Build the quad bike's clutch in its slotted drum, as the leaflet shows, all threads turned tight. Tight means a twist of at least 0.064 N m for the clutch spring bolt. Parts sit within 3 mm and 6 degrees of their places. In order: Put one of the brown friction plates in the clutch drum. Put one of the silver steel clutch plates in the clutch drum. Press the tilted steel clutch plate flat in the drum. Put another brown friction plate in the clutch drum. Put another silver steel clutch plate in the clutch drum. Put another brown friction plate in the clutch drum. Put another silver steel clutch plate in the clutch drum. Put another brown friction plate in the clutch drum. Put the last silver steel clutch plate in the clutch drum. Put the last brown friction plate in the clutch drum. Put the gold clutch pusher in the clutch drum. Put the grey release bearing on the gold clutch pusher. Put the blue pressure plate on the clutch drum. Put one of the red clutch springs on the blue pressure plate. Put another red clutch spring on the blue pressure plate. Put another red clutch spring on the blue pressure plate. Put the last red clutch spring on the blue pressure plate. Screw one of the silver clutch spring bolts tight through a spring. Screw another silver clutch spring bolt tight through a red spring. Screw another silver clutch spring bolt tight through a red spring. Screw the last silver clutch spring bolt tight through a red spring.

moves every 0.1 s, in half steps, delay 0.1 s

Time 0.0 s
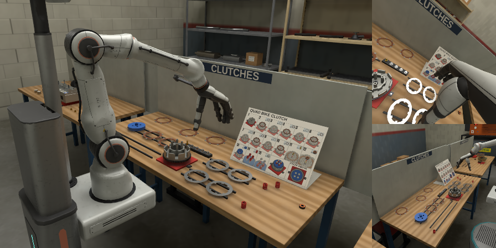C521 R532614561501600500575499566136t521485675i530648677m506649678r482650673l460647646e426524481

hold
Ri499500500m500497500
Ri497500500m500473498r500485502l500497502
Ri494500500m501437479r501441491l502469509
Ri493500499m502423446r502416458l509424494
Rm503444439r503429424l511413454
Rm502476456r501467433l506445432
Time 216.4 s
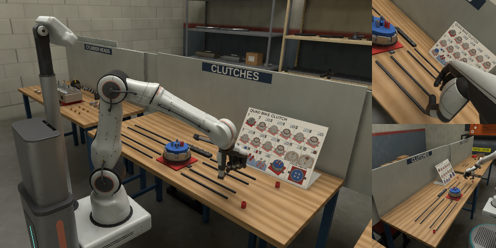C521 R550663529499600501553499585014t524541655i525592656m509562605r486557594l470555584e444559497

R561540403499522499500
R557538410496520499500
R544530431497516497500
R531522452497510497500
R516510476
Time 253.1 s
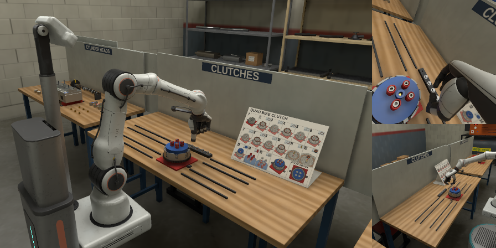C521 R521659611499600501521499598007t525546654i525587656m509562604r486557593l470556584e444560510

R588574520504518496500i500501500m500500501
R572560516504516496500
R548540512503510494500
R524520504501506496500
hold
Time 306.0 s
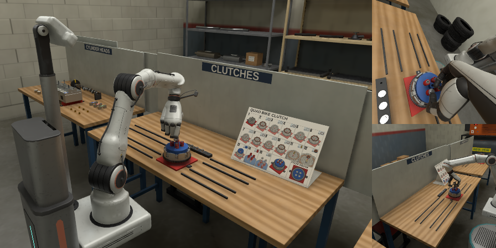C521 R493654609499598520502520402007t525546654i525588656m509561605r486557593l470555584e448569536

R503488494487388493500
R503488497486390489500
R503490497487388487500
R501488496490386484500
R500488497494392483500
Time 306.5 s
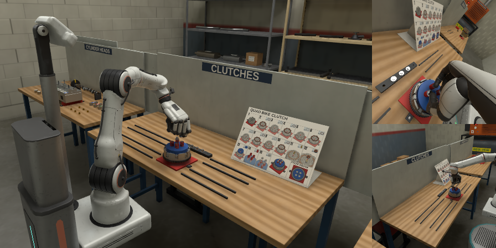C521 R494651607493600503588508454007t525546654i525588656m509561605r486557593l470555584e438562522

R510480501500414486500
R523470506503446494500
R544470516503452497500
R563478524503440497500
R569492524504436499500
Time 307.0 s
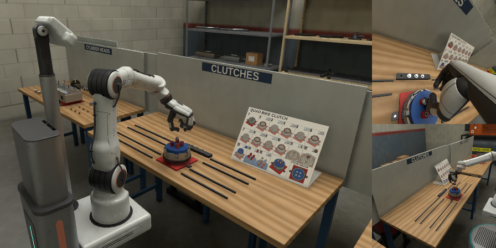C521 R501646610500600499598500521007t525546654i525588656m509561605r486557593l470555584e433558505

R563506522504440499500
R556518520504446499500
R549532519506454497500
R545542514507462499500
R540550512504466499500
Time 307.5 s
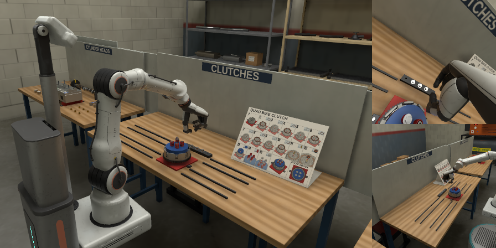C521 R517651617501600500575499567007t525546654i525588656m509561605r486557593l470555584e437559508

R537550512504466499500
R537554512504466499500
R538558510506468500500
R535558510506470500500i501500500
R532554510504470499500
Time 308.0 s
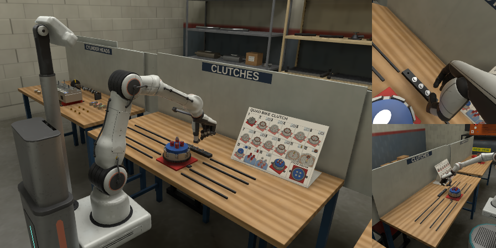C521 R527666620501600501550498587007t525546654i525588656m509561605r486557593l470555584e448562517

R530550510504472499500
R521536507503480500500i499500500
R508514503
hold
hold
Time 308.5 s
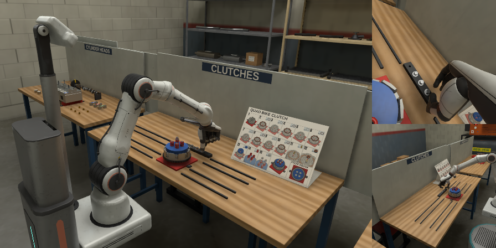C521 R533675622501600502534497594008t525546654i525588656m508561606r486557593l470555584e458567524

hold
hold
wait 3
R489510503
R483520506
R487524504
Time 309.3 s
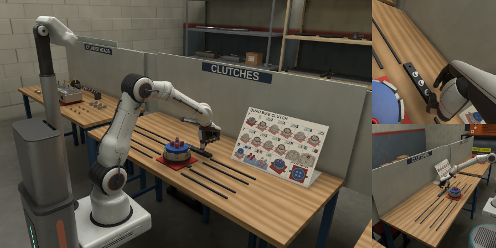C521 R532676623501600503534497594008t525546654i525588656m508561606r486557593l470555584e458567524

R494520500
R497512497
R500502497t500502500i500498500
Rt500505500i500495500
hold
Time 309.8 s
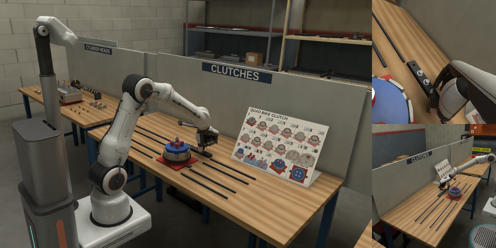C521 R530681624501600503534497594007t525546654i525588656m508561605r486557593l470555584e458567525

Rt500503501i501495500
Rt500502501i501495500
Rt500497500i501495500
Ri500495500
Rt500502498i500498498m500501499
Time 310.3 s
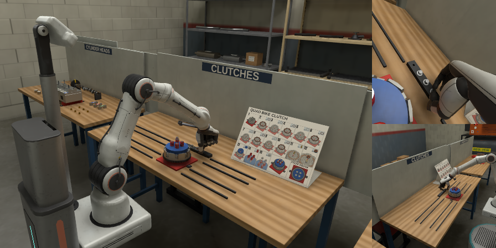C521 R530681624501600503534497594000t525550655i526582657m508561605r486557593l470555584e458567525

Rt500507498i500496497m500500496r499501496l500501497
Rt501510497i501494496m500500495r500500496l501501496
Rm500500495r500500496
R499500499i502493496m500500495r500500496l501501496
R499504499m500500496r500500496
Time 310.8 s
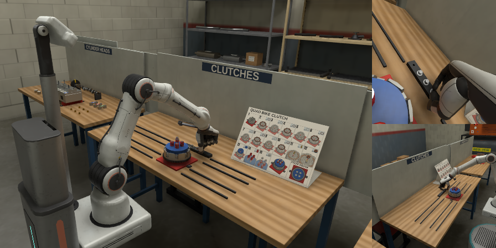C521 R530681624501600503534497594000t525551654i526580656m509562600r486557589l470556581e458567525

Ri501492496m500500496r500501496l500501497
Rm500500496r500501496l500501497
Rm500500496r499501496l500501497
Rm500500496r499501496l500501497
R500500497m500501496l500501497
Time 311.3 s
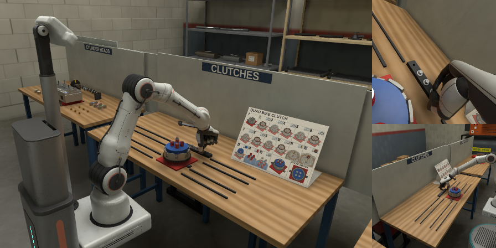C521 R530681624501600503534497594000t525551654i526580656m509562594r486558583l470558575e459567526

R500486497r500502498
R500466497
R497438497m500501499r500502499
R487418493
R459408479500504500500
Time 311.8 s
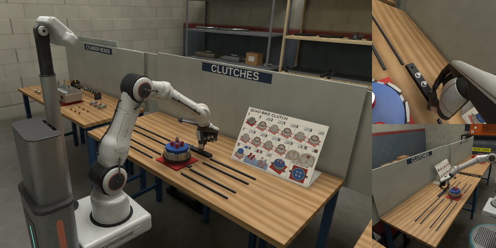C521 R530674623501600503534497594000t525551654i526580656m509563590r486560580l469559573e456566523

R427410460500506500500
R406414450500506500500
R401424448499508501500
R399430448497508503500
R400436447497506503500
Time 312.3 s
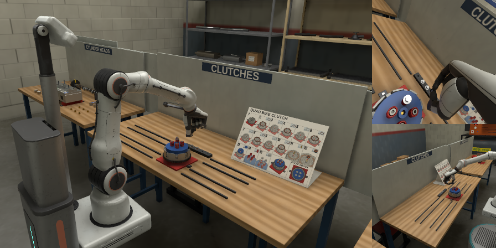C521 R511651614502600504539495592000t525551654i526580656m509564589r486560580l469559573e436558504

R406472450497506503500
R417514456497506503500
R448546473
R482552490
R496538499497500503500
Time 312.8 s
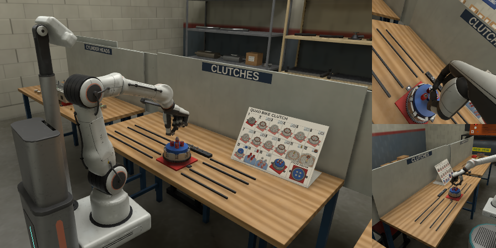C521 R489647602503600504545495589000t525551654i526580656m509564589r486560580l469559572e421560484

R499514499
hold
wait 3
R501498499
R503498500
hold
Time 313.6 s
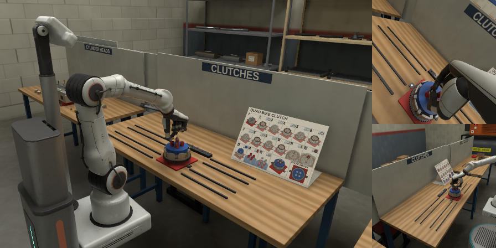C521 R488652602501600503545497589000t525551654i526580656m509564589r486560580l469559572e422559486

R501500499
hold
hold
R499504499
R500510500
R500512500
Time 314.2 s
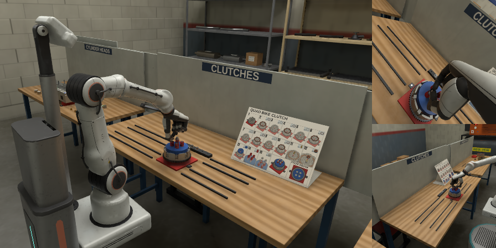C521 R488652602501600503545497589000t525551654i526580656m509564589r486560580l469559572e422559486

R500510500t500508496i501493497r499501499
hold
hold
hold
R500502497t501512495i502488494m500500501r500500501
R500504497t502517492i503483491
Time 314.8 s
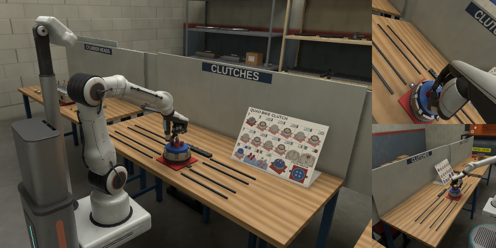C521 R488655602501600503545497589000t524551654i526580657m509564589r485561580l469559572e423559487

Rr500501500
R500504497500502500500t502518491i504482490
R499504496500514500500m500500499
R499504496500528500500r500500499
R500504494499534499500
R500504494499534499500
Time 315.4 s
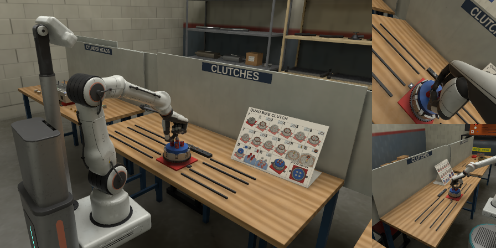C521 R488655602502600503551496586000t524552654i526580657m509564589r486561580l469559572e422559485

R499504496500534500500
R500502494500536500500
R500502494496542501500
R501502496493560507500
R501502496493578513500
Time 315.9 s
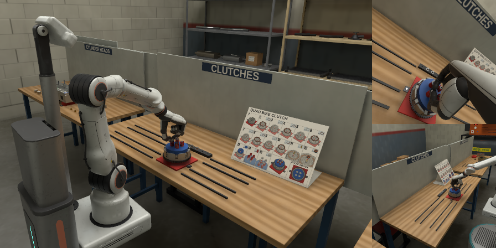C521 R488655602502600502579497561000t524552654i526580657m509564589r486561580l469559572e425559486

R501500496493592518500
R501500496494600525500
R501500496497602523500
R499500496501602516500
R497500497500604508500
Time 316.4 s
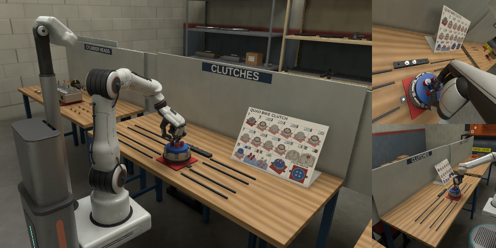C521 R487655602485599505597515480000t525552655i526580657m509564589r486561580l469559572e433558506

R496500499499604504500
R494500500499606501500
R496500501499606501500
R496500501499604501500
R497500503500604503500
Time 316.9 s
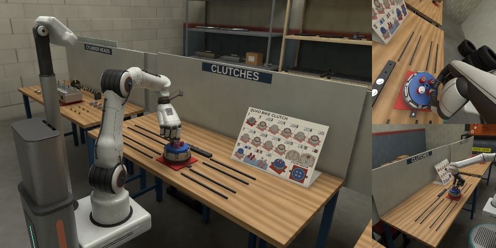C521 R487655602494598518534519408000t525552655i526580657m509564589r486561580l469559572e440563524

R499498504501606501500
R499498504501604501500
R500498506501606501500
R500498506501602501500
R501498504501574501500
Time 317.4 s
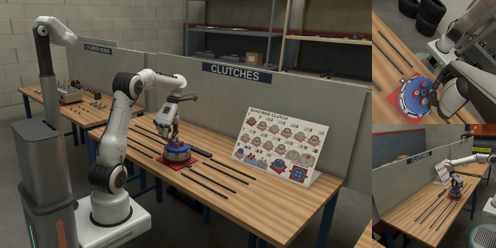C521 R487655603512598514440519422000t525552655i526580657m509564589r486561580l469559572e448567532

R501498501503540500500t501515492i503485492
R501498501503516500500t500507497i501494497
Rt500499500i499500500
R500498500503500500500i499501500
Rt500497500i500502500
